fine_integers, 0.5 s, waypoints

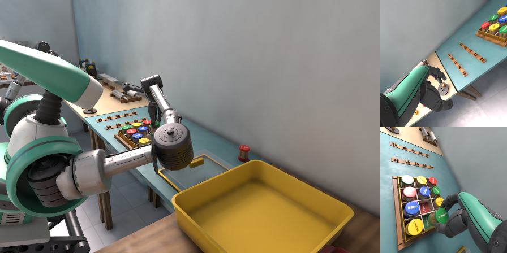R 529 73 125, 0 0 -100, 66 76 0, 36, tips 15 20 124, 24 71 125, 6 71 125, -10 43 56, -22 42 51. L 314 569 187, -1 0 -100, -100 0 1, 54, tips 15 -12 125, 24 -81 126, 6 -81 125, -10 -40 66, -21 -39 60. Base. Camera 81 -819 541, 53 75 -39, 83 -56 4
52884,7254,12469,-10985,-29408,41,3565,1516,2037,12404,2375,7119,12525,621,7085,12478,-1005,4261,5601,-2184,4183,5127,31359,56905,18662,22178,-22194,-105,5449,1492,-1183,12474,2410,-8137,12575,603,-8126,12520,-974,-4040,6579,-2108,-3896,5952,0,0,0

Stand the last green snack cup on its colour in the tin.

53186,7240,8085,-11035,-29384,23,2076,1593,3130,12235,2301,6634,12446,617,6719,12426,-959,4143,5695,-2135,4143,5189,31407,56909,18689,22178,-22191,-104,5465,1496,-1160,12474,2408,-8155,12576,600,-8131,12516,-982,-4048,6527,-2126,-3941,5918,-35,72,-6
